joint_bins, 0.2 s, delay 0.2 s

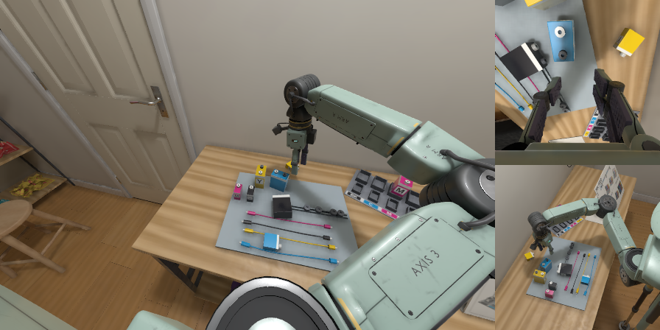R joints 50 109 -80 103 -73 104 -24, 693 -1 131, -2 -16 -99, 98 -19 1, 50. Torso joints 589. Base. Head 19 43. Camera 234 27 524, 69 24 -68, 33 -95 0

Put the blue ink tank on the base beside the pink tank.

122 129 127 129 129 127 135 107 128 128 128 128 128 128
